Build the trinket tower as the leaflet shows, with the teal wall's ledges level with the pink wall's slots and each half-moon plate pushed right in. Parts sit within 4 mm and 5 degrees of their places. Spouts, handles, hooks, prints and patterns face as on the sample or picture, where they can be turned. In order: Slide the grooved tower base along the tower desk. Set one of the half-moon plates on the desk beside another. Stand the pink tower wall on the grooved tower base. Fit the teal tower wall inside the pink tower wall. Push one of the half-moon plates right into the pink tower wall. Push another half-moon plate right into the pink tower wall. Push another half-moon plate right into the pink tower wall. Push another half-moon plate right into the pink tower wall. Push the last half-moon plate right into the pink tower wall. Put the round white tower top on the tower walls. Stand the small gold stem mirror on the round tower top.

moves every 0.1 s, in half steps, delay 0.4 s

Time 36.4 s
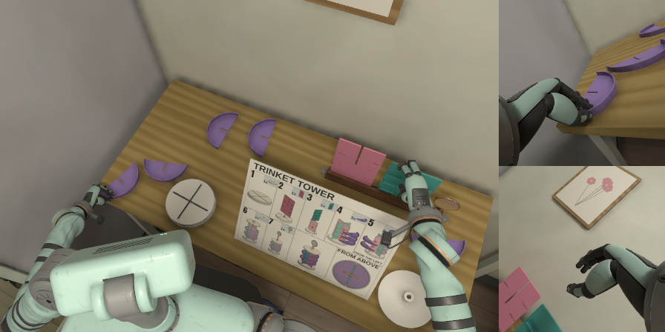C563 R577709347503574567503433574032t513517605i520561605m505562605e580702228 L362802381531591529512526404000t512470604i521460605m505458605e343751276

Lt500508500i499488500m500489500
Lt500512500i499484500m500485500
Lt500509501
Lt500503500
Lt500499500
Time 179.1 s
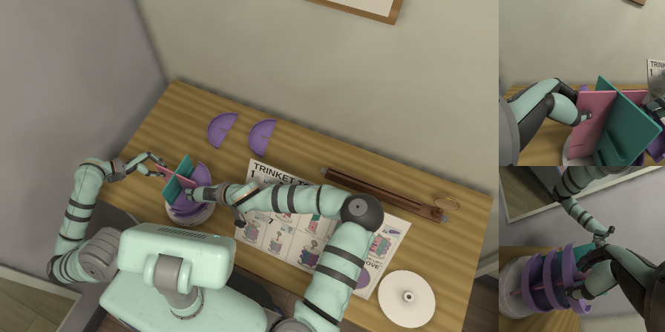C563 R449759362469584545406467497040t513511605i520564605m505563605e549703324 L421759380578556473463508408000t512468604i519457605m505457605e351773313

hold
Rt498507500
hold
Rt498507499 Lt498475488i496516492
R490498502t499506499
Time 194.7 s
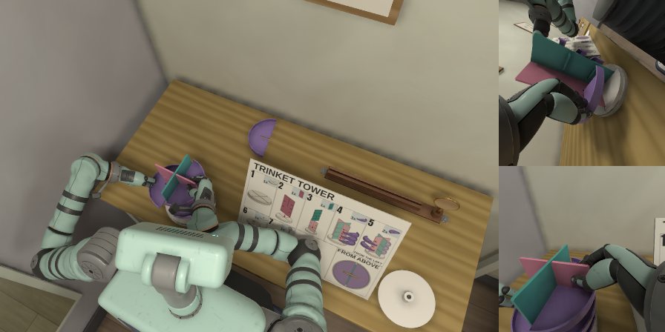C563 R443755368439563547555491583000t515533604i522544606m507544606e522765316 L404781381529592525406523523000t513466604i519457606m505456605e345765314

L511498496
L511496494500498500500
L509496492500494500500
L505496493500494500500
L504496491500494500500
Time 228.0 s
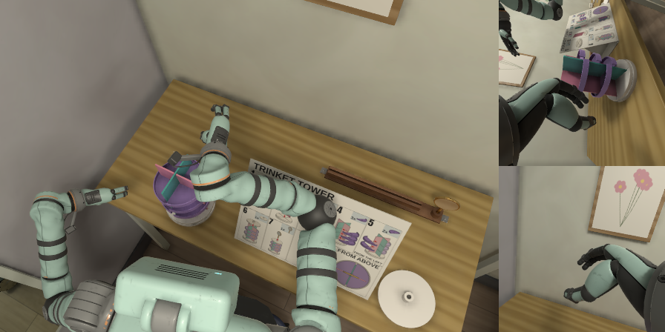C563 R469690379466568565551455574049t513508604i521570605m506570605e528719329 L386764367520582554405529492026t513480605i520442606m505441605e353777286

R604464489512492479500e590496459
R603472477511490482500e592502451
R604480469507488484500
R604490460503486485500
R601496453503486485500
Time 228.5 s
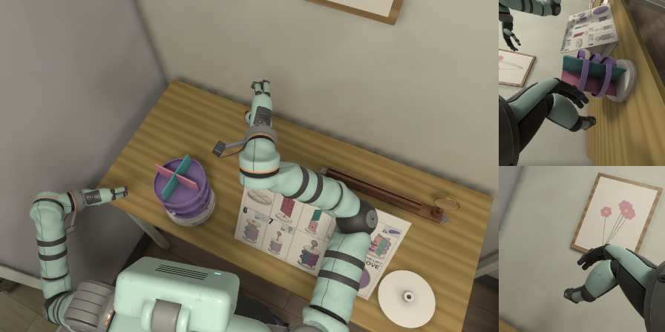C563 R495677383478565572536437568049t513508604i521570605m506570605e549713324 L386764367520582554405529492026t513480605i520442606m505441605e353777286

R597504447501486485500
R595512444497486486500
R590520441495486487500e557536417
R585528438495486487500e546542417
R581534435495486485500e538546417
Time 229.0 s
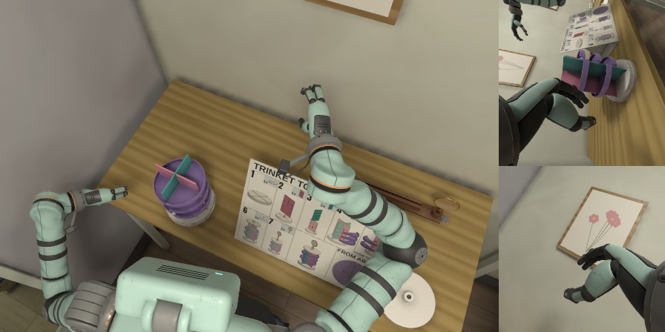C563 R523674373479565573517429568049t513508604i521570605m506570605e573716307 L386764367520582554405529492026t513480605i520442606m505441605e353777286

R577540435493486485500e530542416
R572546434491488486500e521544422
R568554433489490484500e512550430
R562560434489492484500e505552436
R556564435488492482500e500552439
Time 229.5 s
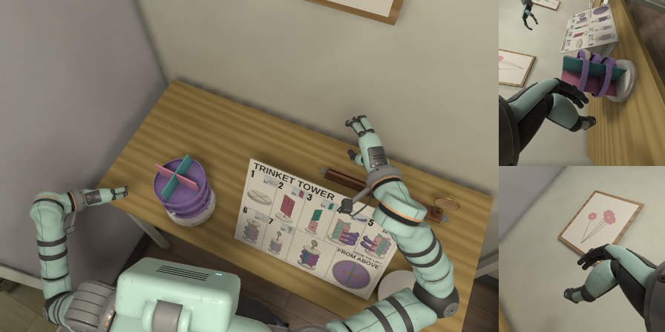C563 R547682356478570568498430571049t513508604i521570605m506570605e588727284 L386764367520582554405529492026t513480605i520442606m505441605e353777286

R550570435486492480500e494552440
R546572436486494480500e490552441
R542578436488496480500e484554442
R539582439488498480500e478556443
R535584442485498478500e474554444
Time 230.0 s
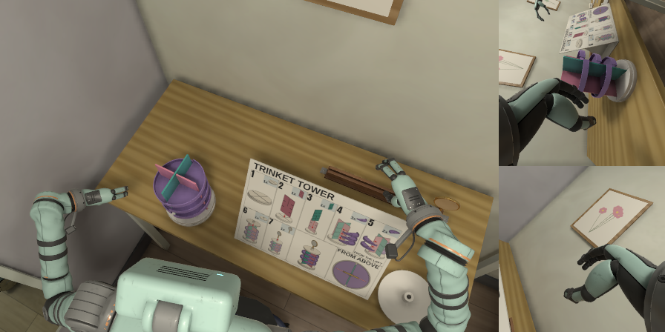C563 R564698338484578560480438576049t513508604i521570605m506570605e591741264 L386764367520582554405529492026t513480605i520442606m505441605e353777286

R531588443485498478500e468556445
R527590443487500478500e461558447
R526592446487502476500e453560448
R524594446487500476500e446560454
R520594449487500476500e438560457
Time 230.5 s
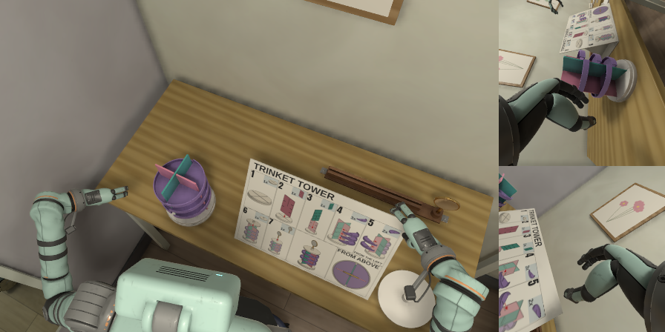C563 R575720321498585552466451580049t513508604i521570605m506570605e586756248 L386764367520582554405529492026t513480605i520442606m505441605e353777286

R519594451489502476500e430558465
R519594451489502478500e421560473
R517596454489502478500e413558483
R516596458489502478500e407554494
R516596460489502478500e400550510
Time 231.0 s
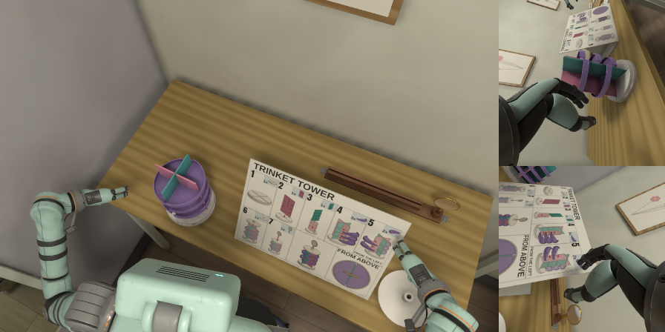C563 R583746307518588543457467584049t513508604i521570605m506570605e572773235 L386764367520582554405529492026t513480605i520442606m505441605e353777286

R517596464491502477500e397546527
R519596472492502479500e402538542
R520592478492502481500e416526550
R520570490495500487500e444514546
R518548498497500495500e471506537
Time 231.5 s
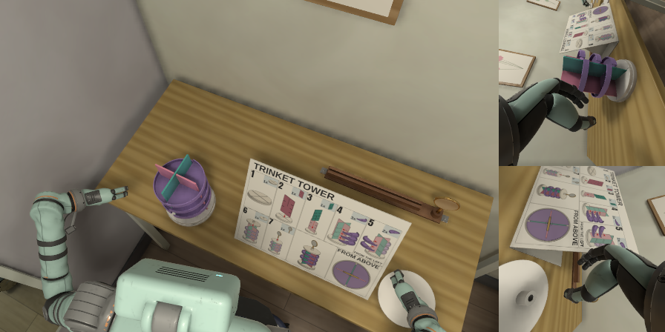C563 R588773295538585536453484587049t513508604i521570605m506570605e546789232 L386764367520582554405529492026t513480605i520442606m505441605e353777286

R511524502498502498500e488502521
hold
R502498498
hold
hold
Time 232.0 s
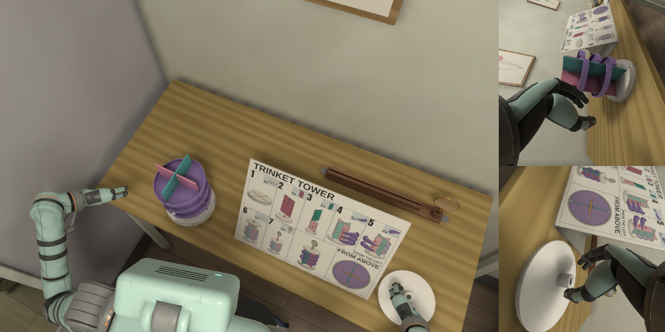C563 R593793291548582532452493588049t513508604i521570605m506570605e527795244 L386764367520582554405529492026t513480605i520442606m505441605e353777286

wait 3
R498496500
L500498500
R500498498
L500496498
hold
R502500500t500504500i499497500m500497500
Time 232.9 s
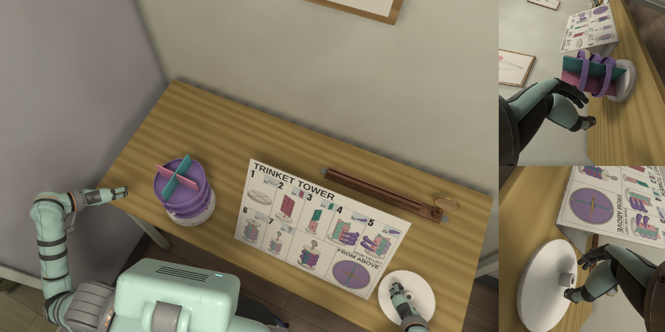C563 R593794291548582531453494588049t513508604i521570605m506570605e527795245 L386764367520582554405529492026t513480605i520442606m505441605e353777286

R509510502t500506500i499494500m500495500
R515518505m500495500
R516522507500500498500t500505500i500495500m500495500
R516522507t500504500i500495500m500495500
R509512504t500504500m500495500
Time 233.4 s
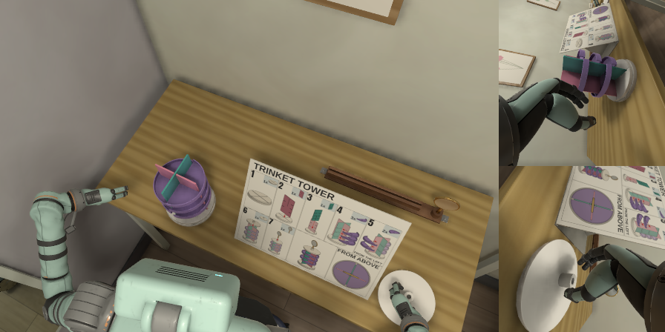C563 R594794292548582531453494588047t513510604i520569605m506569605e526795245 L386764367520582554405529492026t513480605i520442606m505441605e353777286

Ri500496500m500495500
Rt500503500i500496500m500495500
Rt500503500i500496500m500495500
Rt500503500i500496500m500495500
R502498498t500504500i500496500m500495500
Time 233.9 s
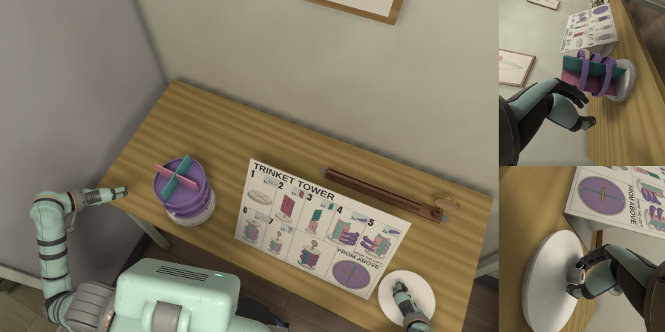C563 R597800294549582531453494588032t513517604i520561605m506561605e526796249 L386764367520582554405529492026t513480605i520442606m505441605e353777286

Ri500496500m500494499
Rt500499500i501500500m500499499
Rt500511498i500496499m499495498
Rt502523493i499491497m499490496
Rt503530488i498486495m499486493
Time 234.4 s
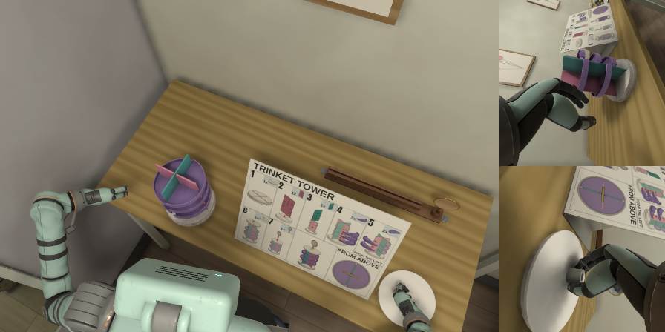C563 R597800294549582531453494588023t513520604i520556605m506555606e526796249 L386764367520582554405529492026t513480605i520442606m505441605e353777286

Rt503528489
Rt503528489i497484495m499484493
hold
Rt505528489
Rm501486494
hold
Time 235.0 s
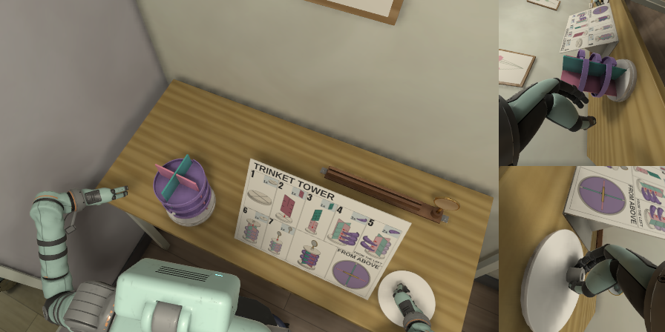C563 R597800294549582531453494588018t513523604i520555605m505553605e526796249 L386764367520582554405529492026t513480605i520442606m505441605e353777286

hold
Rt503528488m501487493
hold
hold
hold
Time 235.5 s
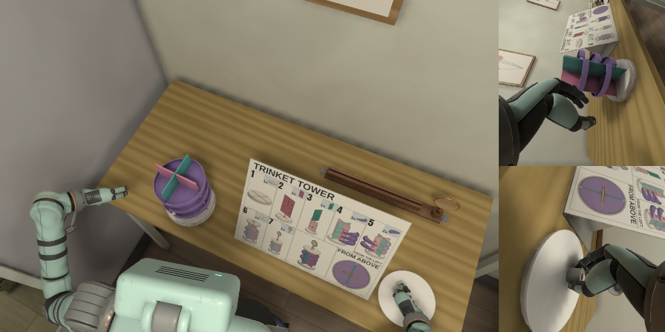C563 R597800294549582531453495588018t514523604i519555605m504552606e526796249 L386764367520582554405529492026t513480605i520442606m505441605e353777286

hold
hold
R500474498e512500498
R500448498e530496486
R502422498502498500500e552490465
R501400496502494500500e576482450
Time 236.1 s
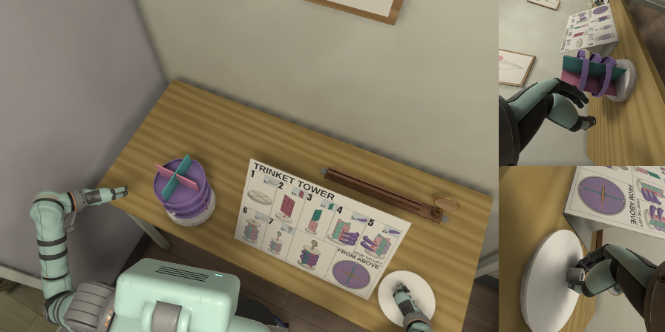C563 R597800294549582531453495588018t514523604i519555605m505553606e526796249 L386764367520582554405529492026t513480605i520442606m505441605e353777286

R499390494502492498500e592470440
R499386496502488498500e600456439
R496386499504482497500e605442444
R494386501504478497500e602432451
R489386504505474495500e597424464
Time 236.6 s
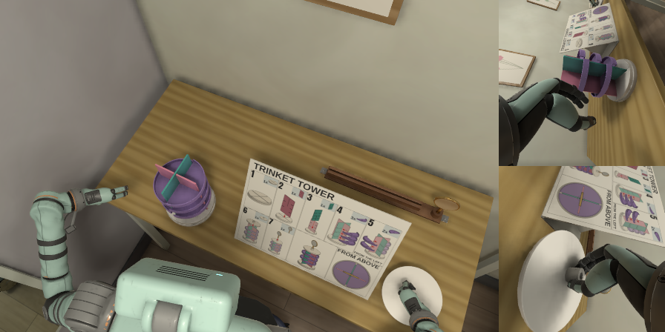C563 R597784293548581532451494587018t515523604i519555606m505552605e537793242 L386764367520582554405529492026t513480605i520442606m505441605e353777286

R484388509505470495500e587420478
R475392515505466495500e578420494
R468398523507464494500
R458408533507462496500
R448416543508462498500
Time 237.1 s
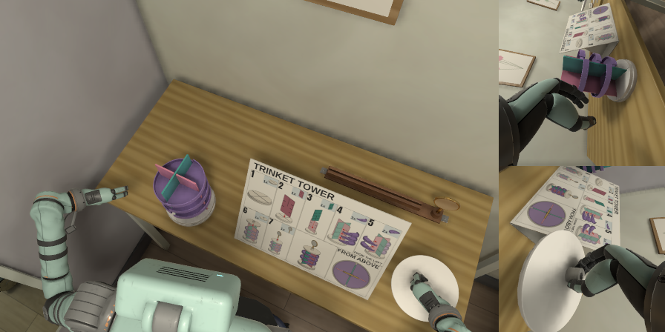C563 R596754294545579542437495578018t516523604i519555606m505552605e565777228 L386764367520582554405529492026t513480605i520442606m505441605e353777286

R439424551508466498500e545446552
R434432556508470500500e537452564
R430440559508472500500e530456565
R427444562506472501500e526454568
R423450563507474503500
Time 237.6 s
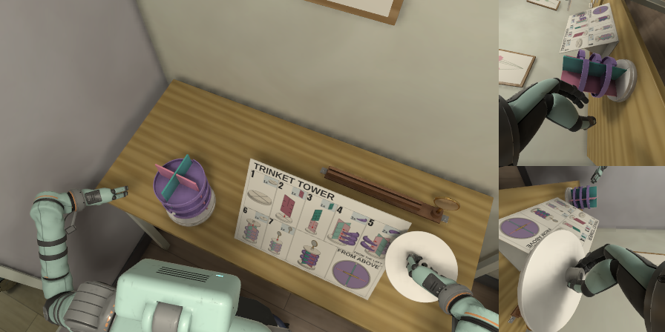C563 R585728303530575559415494552018t516523604i519555606m505552605e584755231 L386764367520582554405529492026t513480605i520442606m505441605e353777286

R419456563507476503500
R417462562507478503500
R417464562505480503500e502464579
R415468562505480503500e496468589
R412472561505478503500e488472592
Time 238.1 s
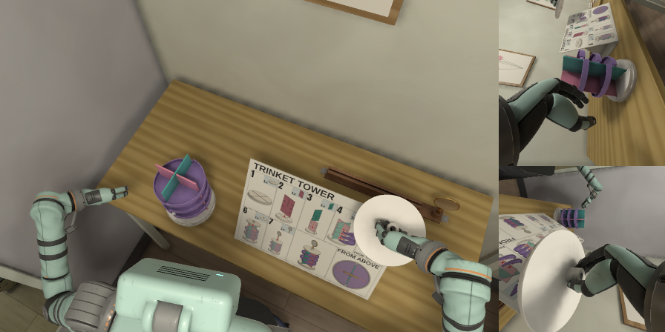C563 R566713320513572568404492527018t516523604i519555606m505552605e592741249 L386764367520582554405529492026t513480605i520442606m505441605e353777286

R408476560505478503500e479478596
R406476558505480503500e469482600
R403480554502480502500e461486600
R403486553502480502500e451488600
R400490549502480502500e444492595
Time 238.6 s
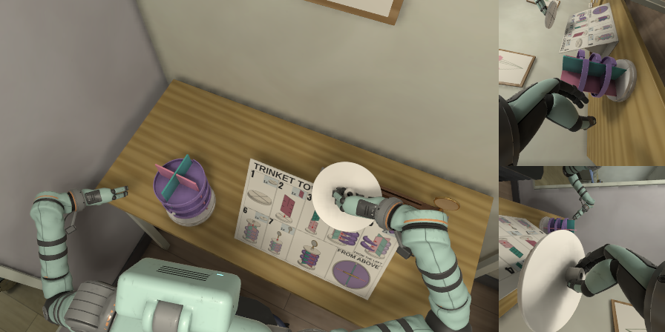C563 R542705338497571570401489507018t516523604i519555606m505552605e592730270 L386764367520582554405529492026t513480605i520442606m505441605e353777286

R397494545500482500500e439494590
R394498542500482498500
R394502540500480498500
R393506534500480498500
R394508530500482498500
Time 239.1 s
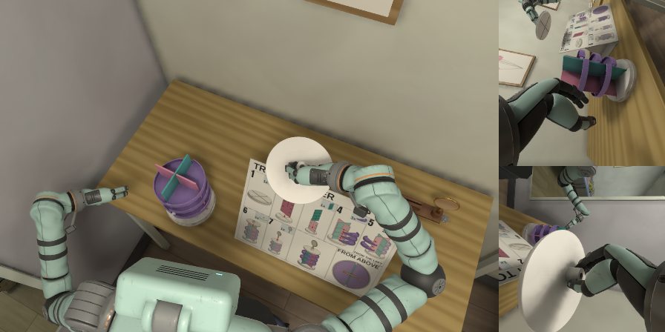C563 R516701353484571569401488489018t516523604i519555606m505552605e582725296 L386764367520582554405529492026t513480605i520442606m505441605e353777286

R393514526499482496500
R392518522497480496500
R392522520497480496500e409506545
R393528518497482495500e406508540
R393534514497482495500
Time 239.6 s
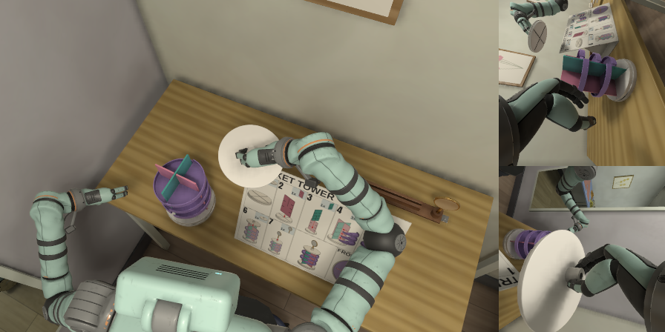C563 R488703365474573563404490473018t516523604i519555606m505552605e563722316 L386764367520582554405529492026t513480605i520442606m505441605e353777286

R396538511497484495500
R400544508497484495500
R405552505497484495500e421504512
R415564503499486494500e436506505
R429568500499488496500e443518501
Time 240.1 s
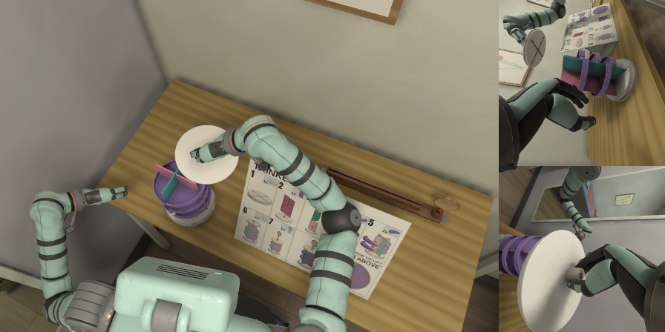C563 R459712371468577554410493457018t516523604i519555606m505552605e540722327 L386764367520582554405529492026t513480605i520442606m505441605e353777286

R454560497500492498500
R478546494
R493524493502498500500
R497506495
hold
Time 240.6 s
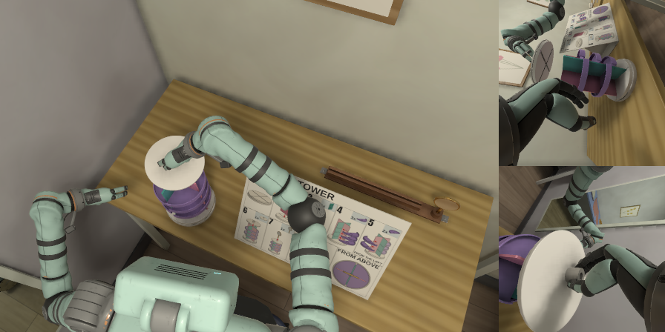C563 R435728373465581547416495446018t516523604i519555606m505552605e521724330 L386764367520582554405529492026t513480605i520442606m505441605e353777286

hold
hold
hold
hold
hold
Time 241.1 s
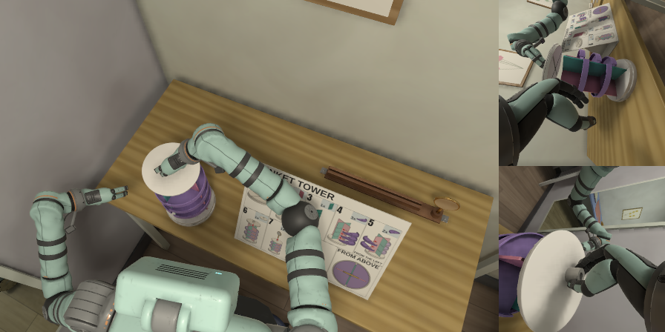C563 R432735373465581546417496444018t516523604i519555606m505552605e518728329 L386764367520582554405529492026t513480605i520442606m505441605e353777286

R503496495
hold
R503494495
R503494495
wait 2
R502500498497494496500
R502506500496488493500
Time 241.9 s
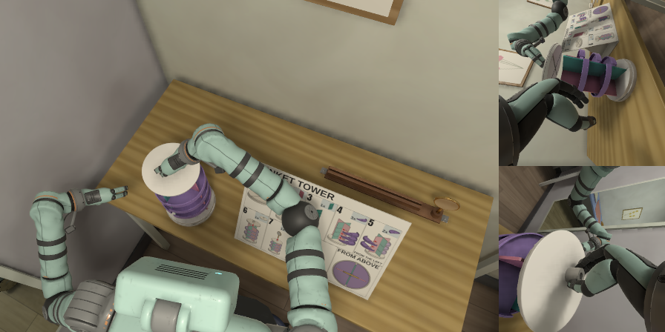C563 R432735373465581546417496444018t516523604i519555606m505552605e519728329 L386764367520582554405529492026t513480605i520442606m505441605e353777286

R502508500496484491500
R502508500496484491500
R502510500496486491500
R504512497496490493500
R503506495499494496500
R504500497
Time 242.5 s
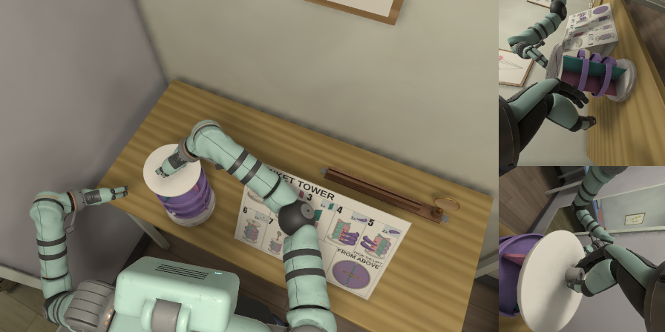C563 R432737373465584541422498438018t516523604i519555606m505552605e516726329 L386764367520582554405529492026t513480605i520442606m505441605e353777286

R502496498500500500500
hold
hold
hold
hold
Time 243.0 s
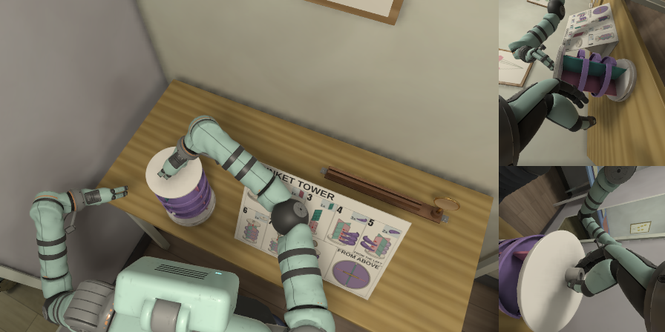C563 R432740374466587537427501431018t516523604i519555606m505552605e512725329 L386764367520582554405529492026t513480605i520442606m505441605e353777286

R501498496
hold
R502498498
R502502498
R501506496
R503506495
R504508497
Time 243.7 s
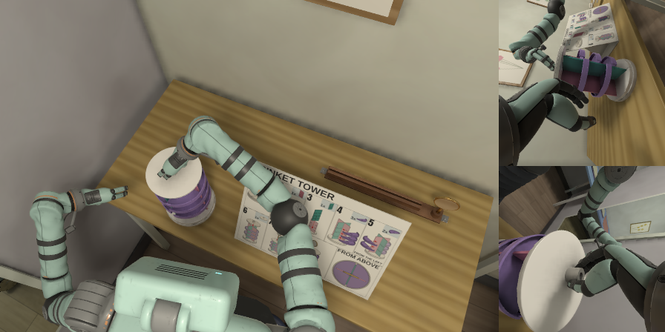C563 R432741374467587537427501432018t516523604i519555606m505552605e512725329 L386764367520582554405529492026t513480605i520442606m505441605e353777286

R502510500
R502512500
R500512500498502498500
R500512500
hold
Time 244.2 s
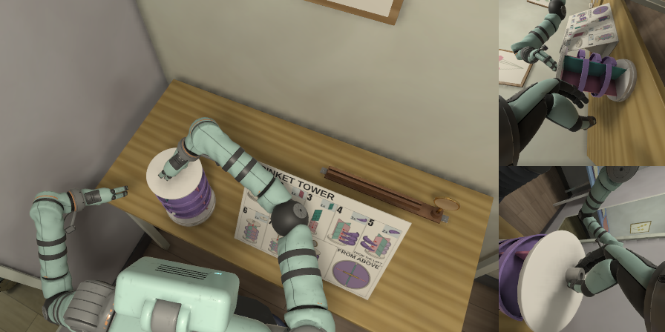C563 R432742374466587537427501432018t516523604i519555606m505552605e512726329 L386764367520582554405529492026t513480605i520442606m505441605e353777286

R502510500
hold
hold
E503494
E510480
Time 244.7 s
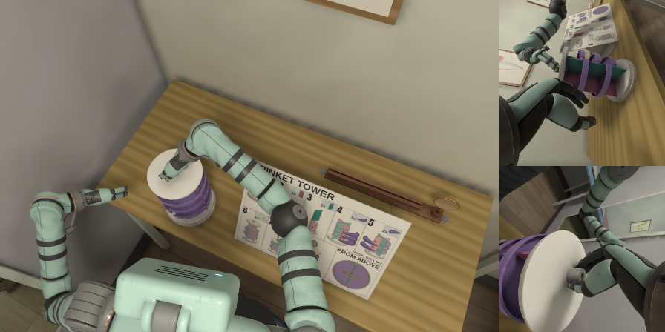C563 R432744374467587536426500432018t515523604i519555605m505552605e512727329 L386764367520582554405529492026t513480605i520442606m505441605e353777286

E517465
E518464
hold
hold
hold
hold
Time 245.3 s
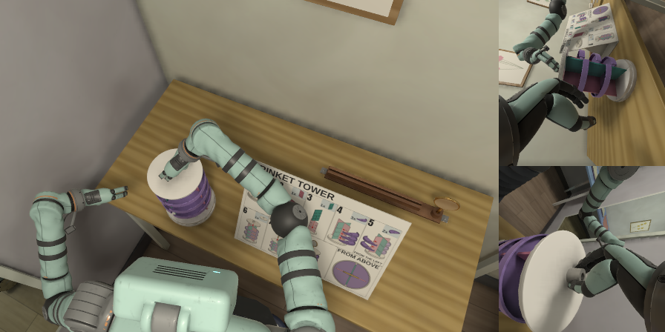C563 R432744374467587536426500432018t514523604i519555605m505552605e512727329 L386764367520582554405529492026t513480605i520442606m505441605e353777286

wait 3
Rt502516495i499491497m500493497
R502506500t500502500i500499500m500499500
R502504500t500499500i500501500m500501500
R502502500t500499500i500502500m500502500
R502500500t500499500i500502500m500502500
R504494498t500498500i500502500m500502500
R509480491t499493500i500508500m500510500
R514466484t499489500i501514499m500516500
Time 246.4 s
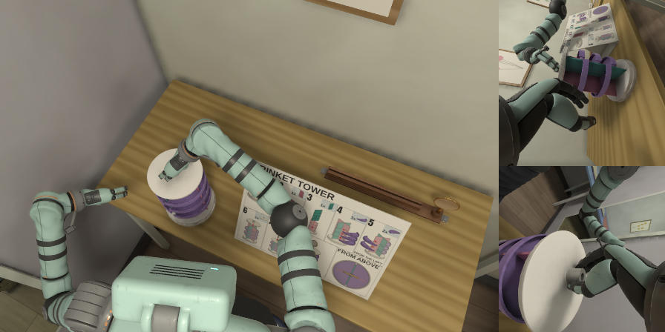C563 R432744374467587536426500432021t515521604i519556606m505553605e512727329 L386764367520582554405529492026t513480605i520442606m505441605e353777286

R520458479t499491500i501510500
R523452477t499495500i501505500m500506500
R537444477496506502500
R554436477492514503500i500499500
R574436479491520505500
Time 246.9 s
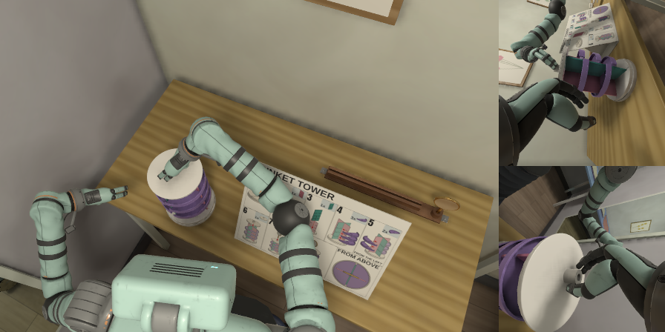C563 R433741373467587536426501432036t514515604i519564606m505563605e514725329 L386764367520582554405529492026t513480605i520442606m505441605e353777286

R586440481489526505500
R593448484485530508500
R595456488483532508500
R595462490483534508500
R595464490485534508500
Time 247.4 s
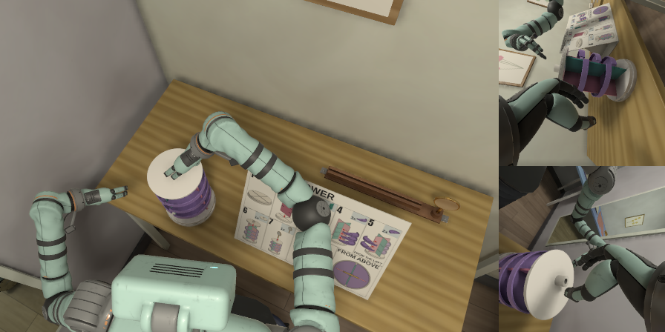C563 R446726367469588536420496440046t513510604i520569605m505569605e527721329 L386764367520582554405529492026t513480605i520442606m505441605e353777286

R594470492485532508500
R594472492485532508500
R596476492487532508500
R596480492487532510500
R598484492485532510500
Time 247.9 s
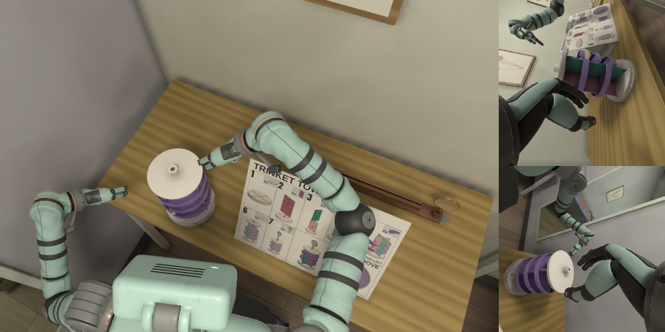C563 R471714364472591532407483468046t513510604i520569605m505569605e551718323 L386764367520582554405529492026t513480605i520442606m505441605e353777286

R600486491487534510500
R600488491489534509500
R601492489489532511500
R603498489487532512500
R605502489489532511500
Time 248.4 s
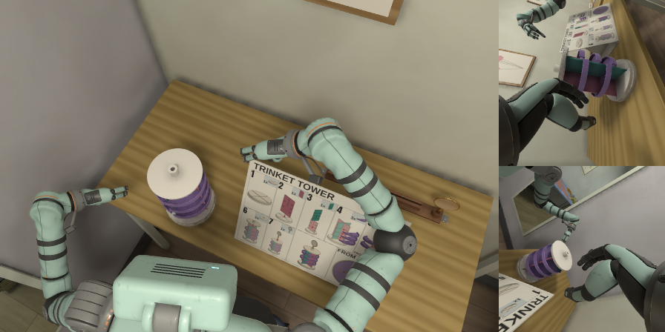C563 R497709363474592529404472501046t513510604i520569605m505569605e571717310 L386764367520582554405529492026t513480605i520442606m505441605e353777286

R605506489489534511500
R605512489490534513500
R605516489492532513500
R605520489491532511500
R603524487491534511500
